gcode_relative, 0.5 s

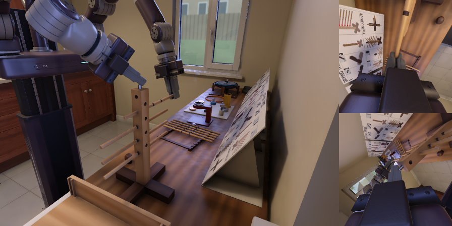R 595 -77 370, 16 79 -59, -37 -51 -78, 0. L 585 128 276, 26 1 -97, -96 -4 -26, 9. Base. Camera 921 -453 469, -49 79 -37, 85 53 2

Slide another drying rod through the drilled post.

T1 G91 G1 X0.0 Y-0.3 Z0.0 A0.0 B0.0 C0.0 S0.3
T2 G91 G1 X3.1 Y-60.0 Z-0.7 A0.0 B0.0 C0.0 S0.0
